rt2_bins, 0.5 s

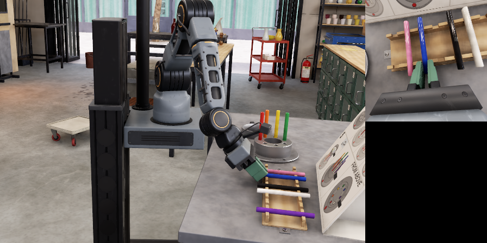R 309 -433 882, 68 -14 -72, -21 -98 0, 11. Base. Camera 60 -1481 1330, 3 96 -28, 100 -2 3

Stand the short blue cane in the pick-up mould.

0 140 126 171 113 151 145 255 128 128 128
